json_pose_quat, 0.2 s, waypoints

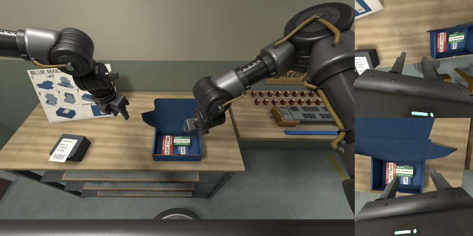R 490 -78 185, 43 8 -90, 27 -96 5, 80. L 501 228 254, 15 -5 -99, -36 -93 -1, 42. Base. Head 0 52. Camera 126 0 713, 62 0 -79, 0 -100 0
{"right": {"position": [0.490, -0.078, 0.185], "rotation": [0.008, -0.965, -0.137, -0.225], "gripper": 0.080}, "left": {"position": [0.501, 0.228, 0.254], "rotation": [0.010, 0.980, -0.185, 0.076], "gripper": 0.042}, "base": [0.000, 0.000, 0.000], "head": [0.001, 0.907]}

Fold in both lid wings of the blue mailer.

{"right": {"position": [0.498, -0.110, 0.221], "rotation": [0.015, -0.946, -0.263, -0.189], "gripper": 0.073}, "left": {"position": [0.512, 0.211, 0.252], "rotation": [0.015, 0.950, -0.304, 0.073]}}
